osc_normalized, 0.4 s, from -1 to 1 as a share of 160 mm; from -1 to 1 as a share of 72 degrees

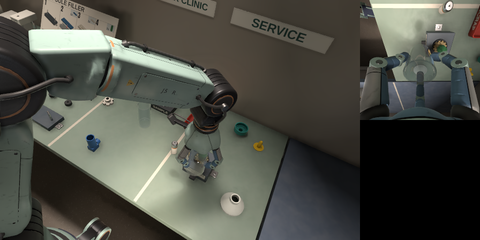R 378 -180 966, 1 0 -100, 93 -38 1, 52, tips 0 -34 146, 29 17 146, -29 17 146. Base. Camera 40 -324 1526, 56 36 -75, 61 -79 8

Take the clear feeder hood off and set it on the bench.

[-0.335, -0.051, -0.384, 0.000, 0.000, 0.000, 0.48, 0.000, 0.000, 0.000, 0.002, -0.010, 0.004, -0.006, -0.004, -0.001, 0.000, 0.000, 0.000]
